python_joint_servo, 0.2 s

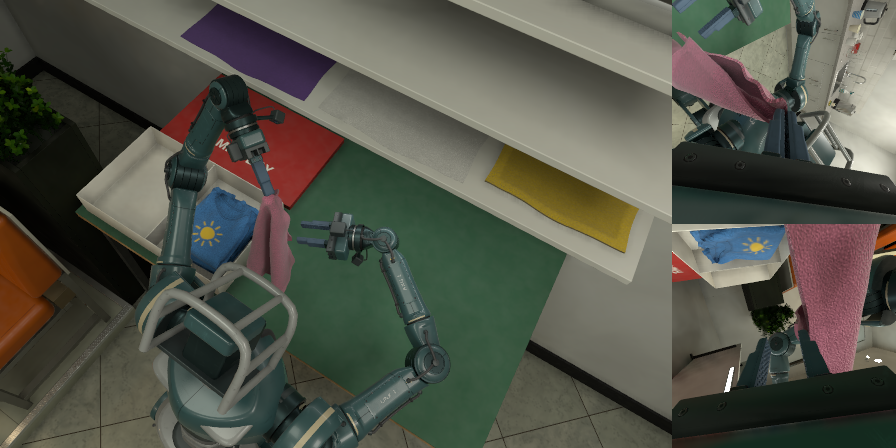R joints 88 18 -76 82 -26 61 -68, 395 125 302, -49 84 -21, -86 -51 -1, 36. L joints 113 38 -43 75 145 -111 -114, 324 161 539, -26 -75 -61, -19 -58 79, 2. Torso joints 312. Base. Camera -39 -295 1420, 40 29 -87, 67 -74 5
right.servo_j([1.533, 0.307, -1.324, 1.438, -0.456, 1.071, -1.186])
right.gripper.move(0.036)
left.servo_j([1.965, 0.660, -0.742, 1.304, 2.537, -1.932, -1.991])
left.gripper.move(0.002)
torso.move(0.312)
base.move(0.000, 0.000, 0.000)

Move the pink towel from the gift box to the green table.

right.servo_j([1.538, 0.310, -1.339, 1.487, -0.455, 1.022, -1.175])
right.gripper.move(0.032)
left.servo_j([1.971, 0.655, -0.743, 1.294, 2.536, -1.937, -1.992])
left.gripper.move(0.000)
torso.move(0.310)
